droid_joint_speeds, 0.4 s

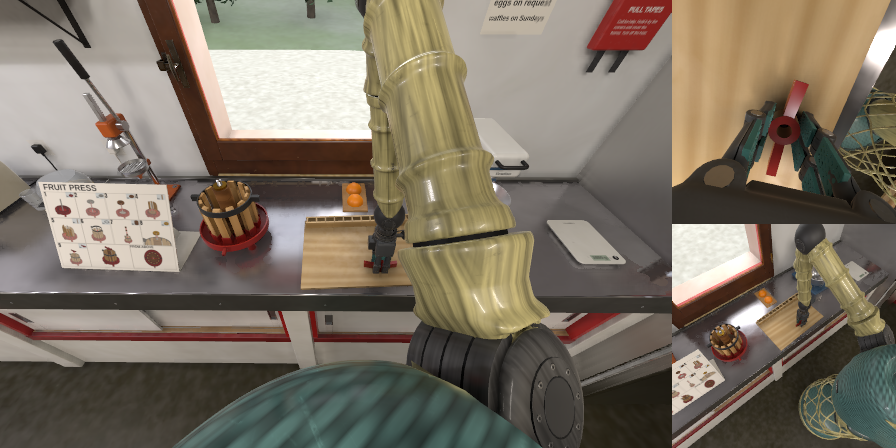R joints 132 22 -29 131 105 -8 -11, 418 -505 35, 0 0 -100, -76 64 0, 33. Torso joints 772. Base. Head -40 45. Camera 113 -53 753, 54 -45 -71, -64 -77 0

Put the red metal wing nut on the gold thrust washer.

[0.30, 0.24, 0.05, 0.04, -0.04, 0.36, -0.11, 1.00, 0.000, 0.000, 0.000, 0.000, 0.00, 0.00]
